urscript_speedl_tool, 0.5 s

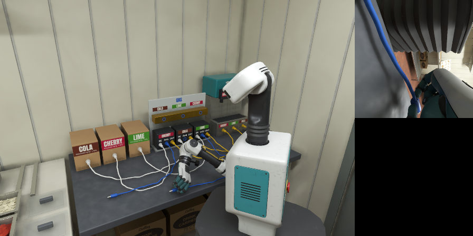R -10 733 922, -62 72 -32, 46 0 -89, 4, tips 18 33 106, 18 60 107, 7 44 65, -10 41 58, -22 41 53. Base. Camera 753, 0 35 94, 100 0 0

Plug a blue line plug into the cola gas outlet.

speedl(in_tool([-0.086, -0.134, -0.149, 0.39, 0.06, 0.50]), a=5)
rq_move(255)
set_thumb([0.003, 0.010, -0.005])
set_index([0.002, -0.009, -0.003])
set_middle([0.000, 0.000, -0.002])
set_ring([0.000, 0.002, -0.003])
set_little([0.000, 0.000, 0.000])
set_base([0.000, 0.000, 0.000])
